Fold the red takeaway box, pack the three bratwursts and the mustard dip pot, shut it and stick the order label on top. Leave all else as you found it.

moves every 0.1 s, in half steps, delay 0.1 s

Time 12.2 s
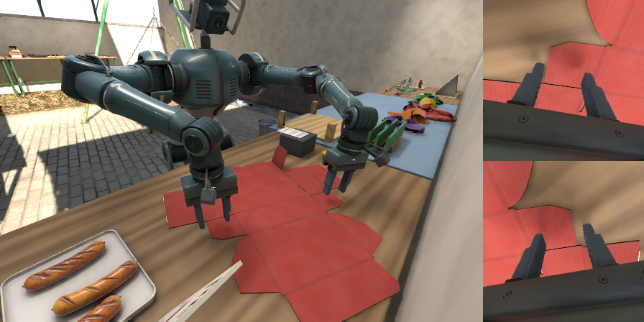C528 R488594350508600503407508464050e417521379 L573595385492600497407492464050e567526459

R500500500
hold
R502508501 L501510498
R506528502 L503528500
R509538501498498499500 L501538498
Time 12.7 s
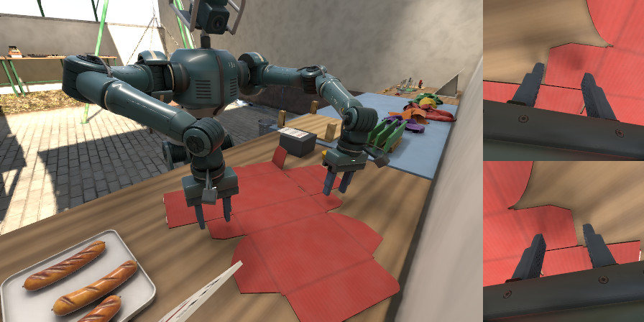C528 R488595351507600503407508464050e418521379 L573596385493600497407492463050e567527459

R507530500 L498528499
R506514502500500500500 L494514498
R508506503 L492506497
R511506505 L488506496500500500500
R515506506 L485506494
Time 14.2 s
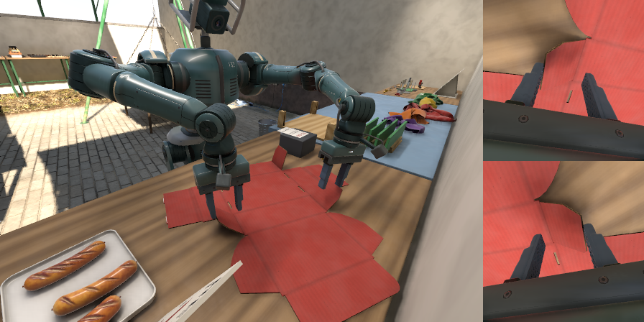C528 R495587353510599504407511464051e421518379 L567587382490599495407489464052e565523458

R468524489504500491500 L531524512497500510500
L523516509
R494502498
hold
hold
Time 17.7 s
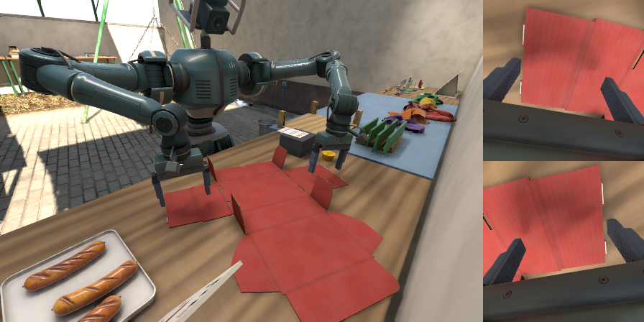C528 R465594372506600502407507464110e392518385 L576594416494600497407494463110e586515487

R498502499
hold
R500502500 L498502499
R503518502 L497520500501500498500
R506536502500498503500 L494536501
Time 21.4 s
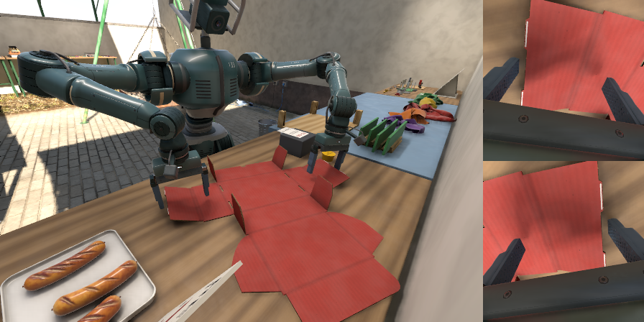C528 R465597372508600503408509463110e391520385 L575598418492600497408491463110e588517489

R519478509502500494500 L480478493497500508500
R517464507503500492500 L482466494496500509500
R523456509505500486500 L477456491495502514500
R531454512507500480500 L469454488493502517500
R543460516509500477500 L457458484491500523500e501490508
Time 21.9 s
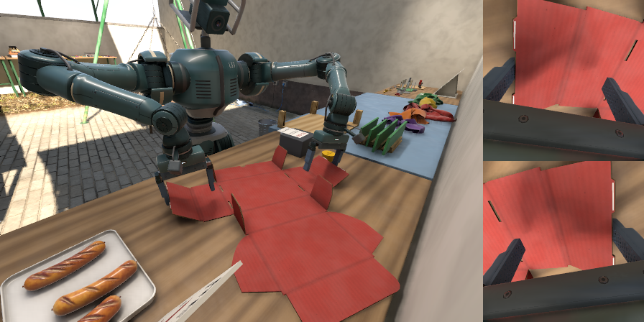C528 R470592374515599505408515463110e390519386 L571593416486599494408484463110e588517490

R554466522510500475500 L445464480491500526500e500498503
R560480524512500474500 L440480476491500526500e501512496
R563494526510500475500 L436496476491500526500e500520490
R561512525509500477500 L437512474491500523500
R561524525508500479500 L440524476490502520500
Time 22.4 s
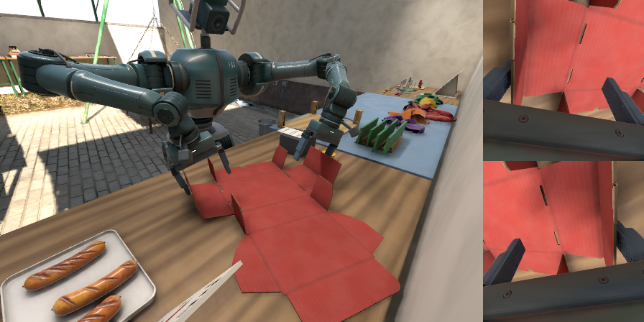C528 R483585379535593513414537466110e391520385 L558586411466593486414463465110e588518490

R546532519505500486500 L454532481495502514500
R527528510501500496500 L471528489499500504500
R492502497495500511500 L506502502504498488500
R463478486490500527500e509464501 L537478514510500473500
R450480481487500535500e513458502 L552482520513500465500
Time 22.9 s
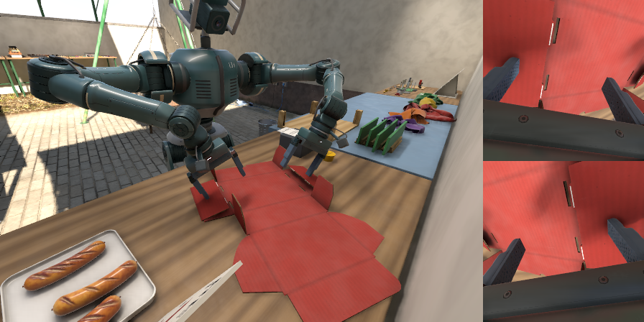C528 R491589383540590515416543466109e397522383 L549590407461591484416458466110e587521486

R455502480486500537500 L546502519514500463500
R467528484485500538500 L531528512514500463500
R480542490485500534500 L518542506513500465500
R491532496491500523500 L510532503509500477500
L504512501
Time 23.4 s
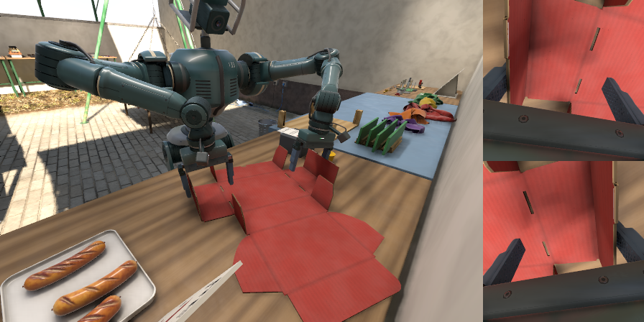C528 R482592379509600503408509463110e405515382 L559593411492600496407491463110e583513481

hold
hold
hold
hold
R505522504501498498500 L497524498
R511542505 L495544496500498503500e495516486
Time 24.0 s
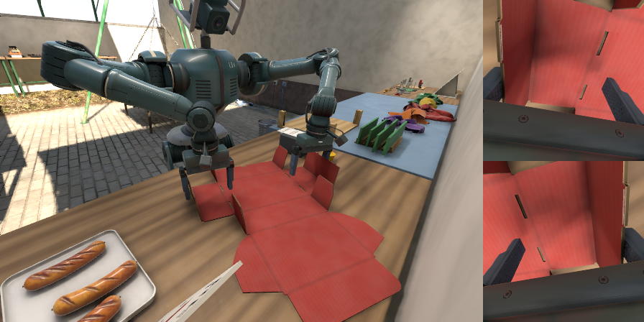C528 R481593378505600501407505463110e407515381 L560594411496600498407495463110e582513479

R509540504 L495540496e495514486
R508520503 L495520496
R508506503 L492506497
R512506504 L488506496
R515506506 L485506494
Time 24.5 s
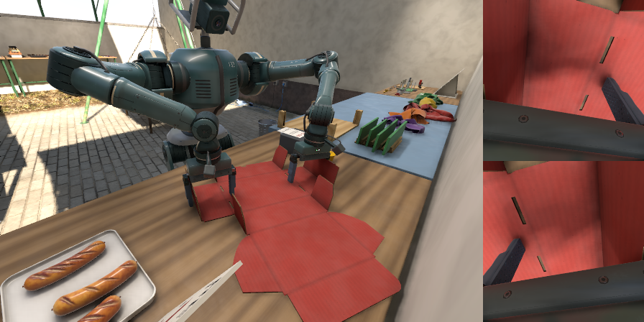C528 R483600379504600501407504462110e411517380 L559601411496600498407495462110e581516476

R515504506 L483504493
R511498505 L486498495
R511488505 L486488495
R511478505 L486476495
R514468505 L485468494
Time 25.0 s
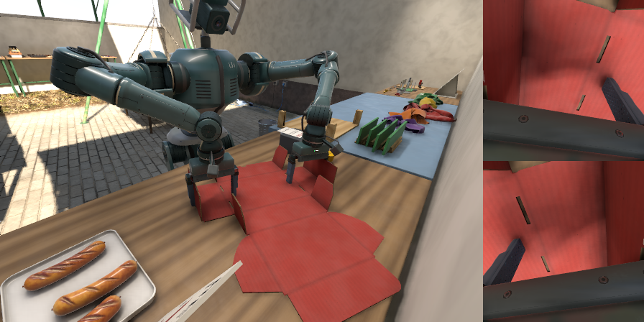C528 R484599380503600501407503463110e412517380 L558600410497600499408497462110e580515476

R519460509 L480462493
R523456509 L476458492
R529454511503500492500e502478504 L468454489497502508500
R535452513505500486500e499482504 L462454487495502511500
R540456517507498483500e498488503 L459456485494502515500
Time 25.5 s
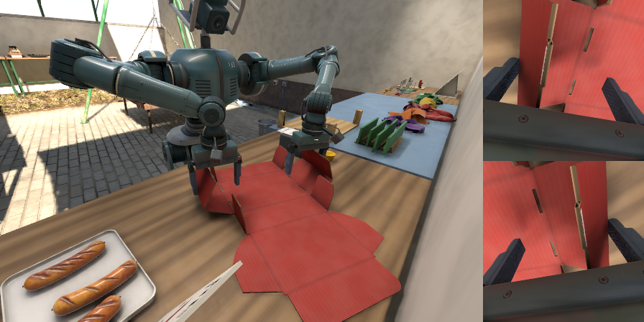C528 R487589381504600502407504463110e413513381 L555590409496600499408496462110e580511476

R535460513506498485500 L463460486494500515500
R506456495500500497500 L499458494499500504500
R474442478495500511500 L535444503505500489500
R472418480494500515500 L532418506506500485500e485452507
R496408492495500514500 L509408509505498486480e478444506
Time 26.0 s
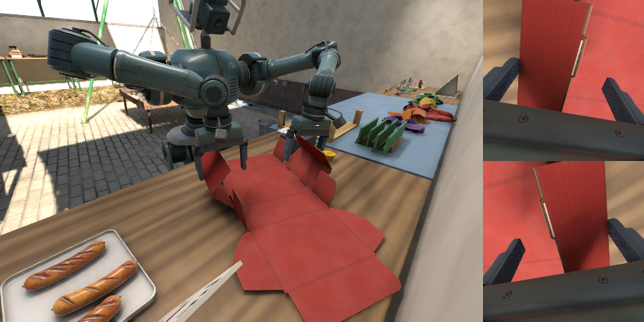C528 R489577381507600502408507463110e412508382 L553578407493600498408493462110e579506478

R546434509 L484436535506488492500
R586478521498500503482e591478504 L467478565510474497500
R598528522e600500501 L462500583512468501500
R583564518500500500500e587522499 L458502585510468503500
R549594511e557542492 L456500584510468503500
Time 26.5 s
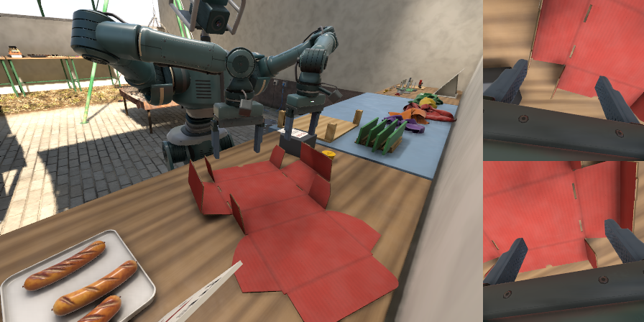C528 R502566383500600500407500463098e428501384 L549565419499600504414501449090e577495484

R519612504e533550489 L458500578509462501500
R504620501e521554488 L474502550507436497500
R500610503e517552490 L489502519506408495500
R502568501e511530495 L499500502506392492500
R502526501e504514498 L500500500504390491500
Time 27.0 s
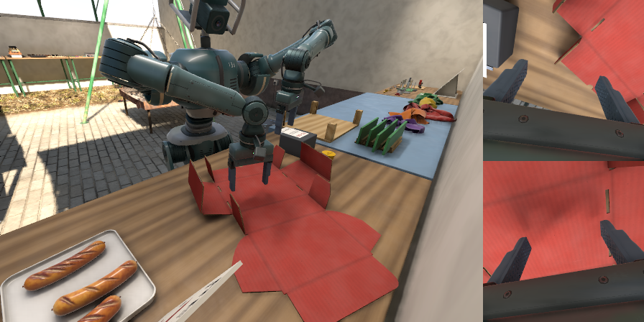C528 R509593384500600500407500463092e438514382 L541565434496599509450506413090e578490491

Re500500500 L500500500503390490500
L500504500504398491500
L500524500503434492500e500506490
L500540500
L500532500500496500500
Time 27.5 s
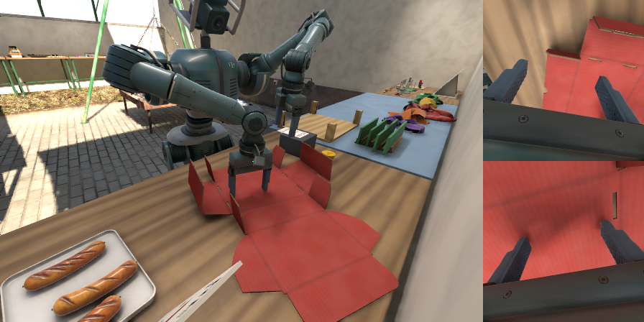C528 R509597384500600500407500463092e439515382 L541567434496599509536510407090e573484491

hold
hold
L500500500
R498500499
R492500497 L498502496500502500500 B500500503
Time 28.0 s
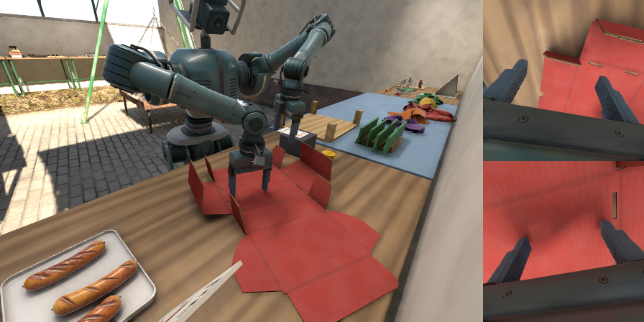C528 R509597384500600500407500463092e439515382 L541571434496599509538510408090e574487489

R485500497500504500500 L491500491500504500500 B501499508
R478500496500506500500 L485500489500506500500 B502499513
R475500494500506500500 L484500488500506500500 B502500516
R476500495500506500500 L485500489500506500500 B502500515
R482500497 L489500492 B502500512
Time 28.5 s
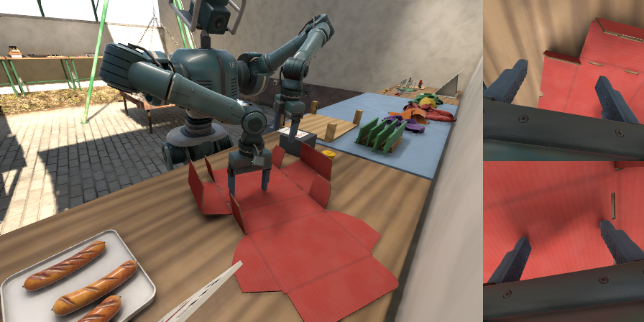C528 R509597384501600500407500462092e439515379 L540571434496599509537510408090e574487490

R490500497500502500500 L494500495500502500500 B501499507
hold
L500500500
hold
hold
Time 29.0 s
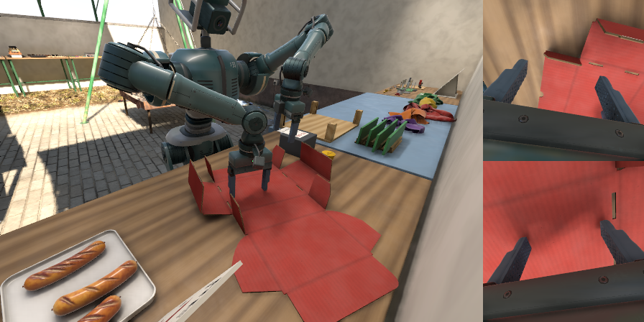C528 R509597384501600500407500462092e439514378 L540571434496599509538510408090e573487490

R496516499500498500500 L496544499502500501500
R493532500502496501500 L492588497503498502500
R494536498 L492610497505498504500
R498526499 L494600495503498502500e512562459
R498528499 L499564487e510552473
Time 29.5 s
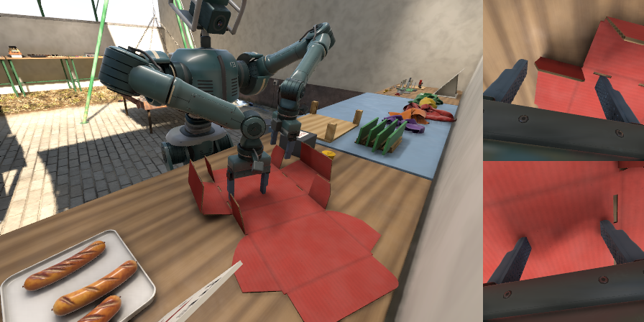C528 R508600384500600500408500461092e439516378 L539588434495599512538513408090e574494483

L506524477503498502500
L510496475519500509500
L512490474535500516500
L512488474543500519500
L510488473543500519500
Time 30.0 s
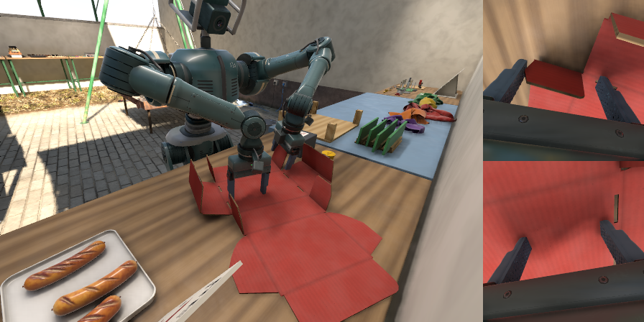C528 R509600384500600500408500462091e439517378 L540592430487594530537533413092e574505475

L513486465537500517500
L517484456526500512500
L519480450500500500500
L520480448473500490500
L522480449456500483500
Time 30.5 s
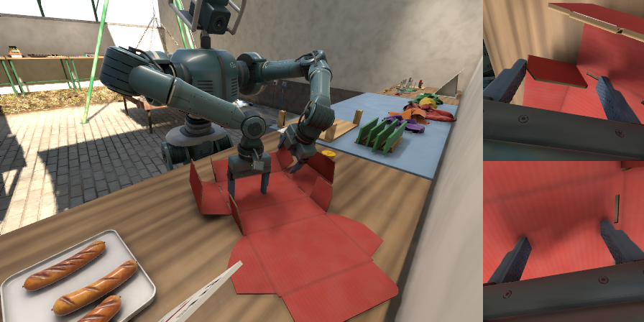C528 R509600384501600499408500462091e439517378 L544588422480585548533552421092e567516463

L522484452451500479518e516442536
L520486455449500478500e513440539
L520488455448498480500e513448539
L522490452448498480500
L522496452451500479500
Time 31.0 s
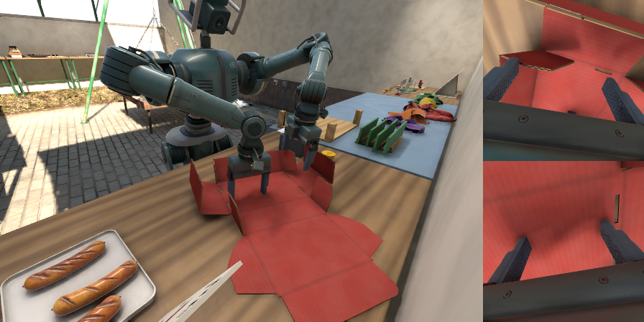C528 R509600384501600499408500462091e439517378 L548582411497600508539509409110e570502472

L515498469455500480500
R494524501502498501460 L507498487462500485500
R489496495503498502460 L502502497474502491500
R481468486505498504460
R469454465510498503460
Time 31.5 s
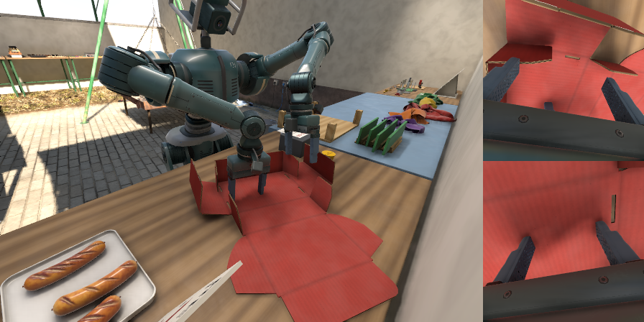C528 R507599383499600501408500461076e439516378 L550578406508597479538478410109e571494479

R455460450514498505464
R447474440515500506500
R451480442515500506500e467496498
R469488465509500504500e481500499
R489496487e493500500
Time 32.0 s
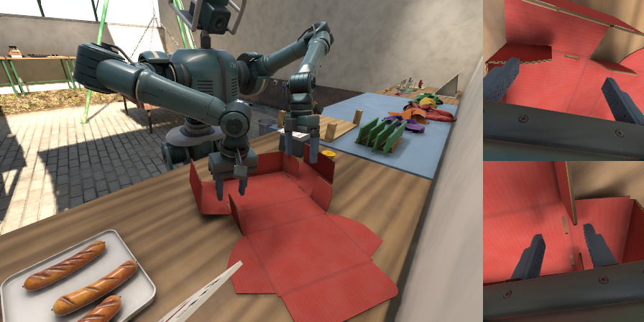C528 R495590370495599513408501461047e427515376 L550578406508597479538477410110e571494480

hold
R501500498
hold
hold
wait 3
R504504498
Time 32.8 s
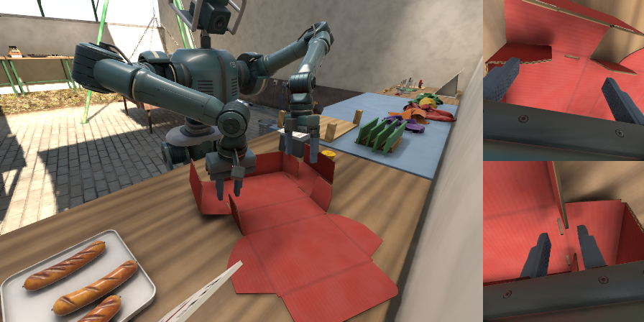C528 R495589370495599513408500461036e426515376 L550578406508597479538477410109e571494480

hold
hold
hold
R509502467513502507492
R517504436526504512500
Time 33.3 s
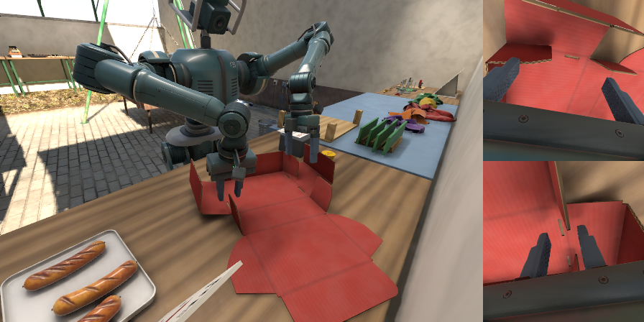C528 R495590369494599513408500461035e427515376 L550578406508597479538477410109e571494480

R521504434528506513500
R517504446523504509500
R514502453519504509500
R513502462514502505472
R511502481506502502500
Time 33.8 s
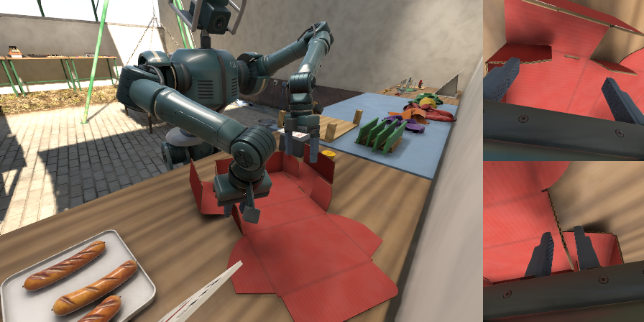C528 R499590354486593535407500464024e445525378 L550578406508597479538477410109e571494480

R508502496
R507502500
R506502499499500502500
R506502499
R504500501493500500500
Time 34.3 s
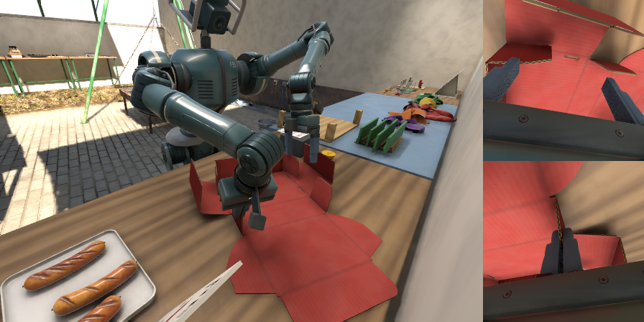C528 R502590354486592537406500465002e451528380 L550578406508597479538477410109e571494480

R501496506480500493500
R497494510469500488500
R495494514466500485500
R495494516465498487500e435452495
R495494516467498488500
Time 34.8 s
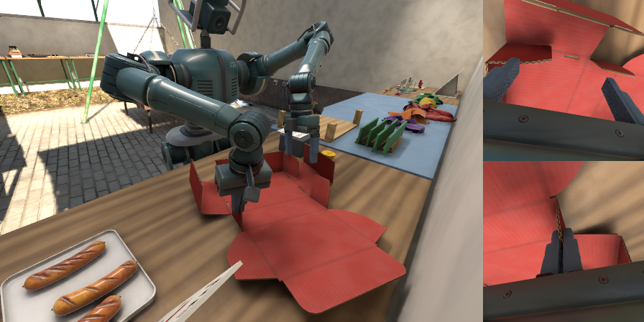C528 R501588356494599515406499465002e439519377 L550578406508597479538477410109e571494480

R494496518468498486500
R496498519468498486500
R495500521466498485500
R495500521467498488500
R495502521468498486500
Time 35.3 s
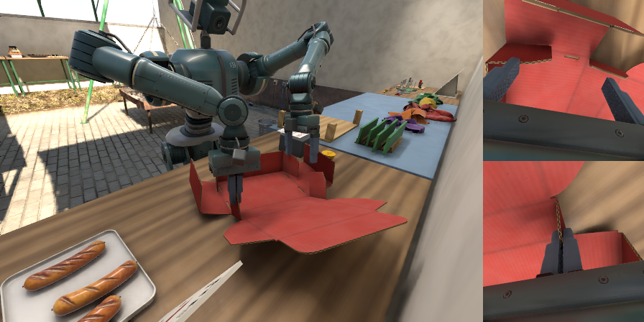C528 R499586360506598483406499466002e426510378 L550578406508597479538477410109e571494480

R495504521468498486500 L502514501
R495506521468498486500e484500501
R495508521468498489500e488510496
R495510521468498489500
R496512519471498489500
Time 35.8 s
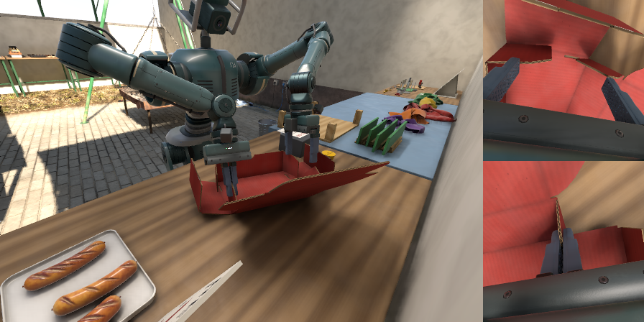C528 R497585365517586452406500466002e421507379 L550578406508597479538477410109e571494480

R496514519471498489500
R496516519470498490500
R497516518476498492500 L504516498500500500500
R500514510491498496500 L507520493508502503500
L508524489515504506500
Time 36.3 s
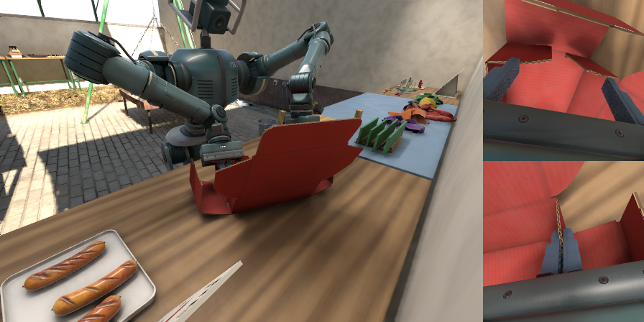C528 R496585369525567430406500466002e424510378 L550579406508598481538479410109e571494479

L509524487518506506500
R503512502505498504534 L508520489514506505500
hold
hold
L502512504501502498500
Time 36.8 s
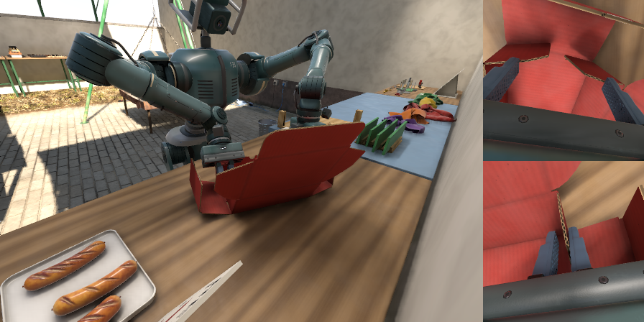C528 R496587370525568431406499465020e425511377 L552581403503600492536491407110e570500474

R500500497
hold
hold
hold
R497484508 L499512504502500501487
R491448526 L499512504503500502500
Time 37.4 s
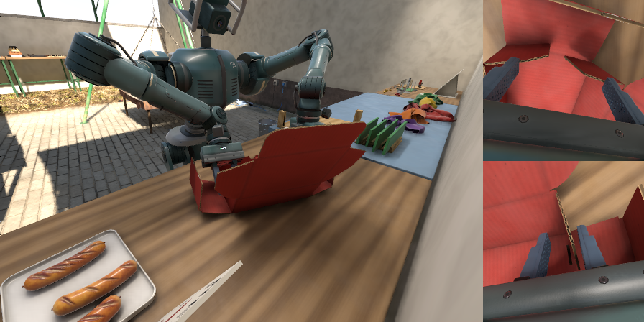C528 R496587369525569432406500465036e425511377 L552581403503600492536491407110e570500474

R485424538504500501540 L500512507504502501500
R478426534515500506540 L499512509506502502500
R476442522525500510540 L499514509508500503500
R479460512531500512540e450470518 L497514508508500503500
R478476504533500512540 L497516508
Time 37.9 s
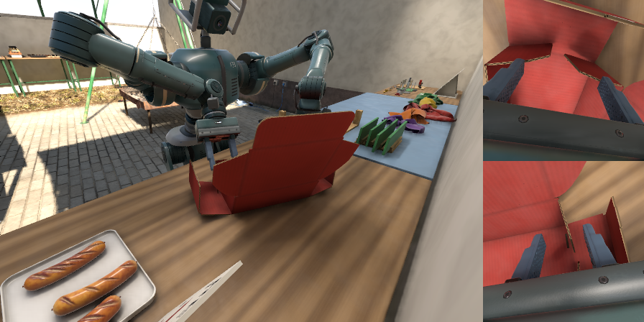C528 R492571377523576439406500465055e416502381 L552581404502600493536493407098e570500474

R476484500535500513540 L499516509508502503500
R469494495535500513537 L497516510509502504500
R463502490536500511500 L497516510510500503500
R462514487535500503500 L497516508510500503500
R470524490531498491500 L498516506
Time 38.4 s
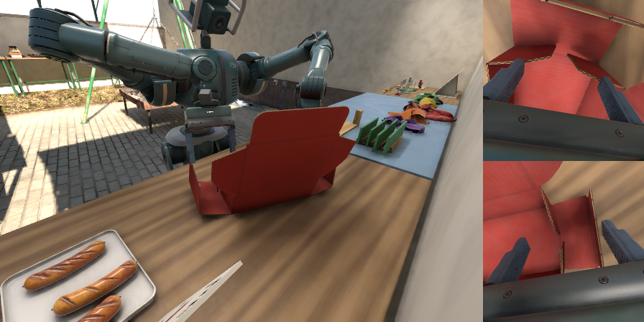C528 R484567377514593465406501465100e404502383 L551581405501600497536496407097e570501474

R482530494529498481500
R492532497523498475500
R498532499518498471500
R502532501520498470500
R502532501520498470500
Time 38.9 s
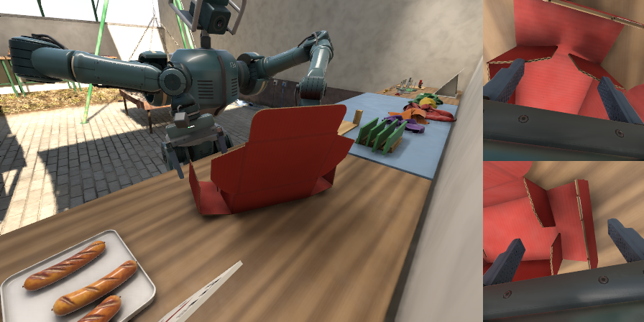C528 R479574376531594488410525465110e388514386 L551581405501600498536498407097e570501473

R503532500518500469500
R503524500514500473500
R501512498
R501504498502500497500
hold
